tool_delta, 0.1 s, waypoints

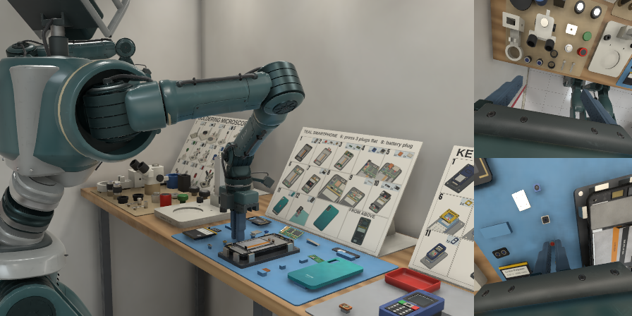R 5 396 1161, 0 100 0, 59 0 -81, 10. L -357 120 1551, 0 100 0, 60 0 -80, 110. Base. Camera 415, 0 17 99, 100 -1 0

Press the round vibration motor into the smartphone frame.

R500500499500500499498 B500500501
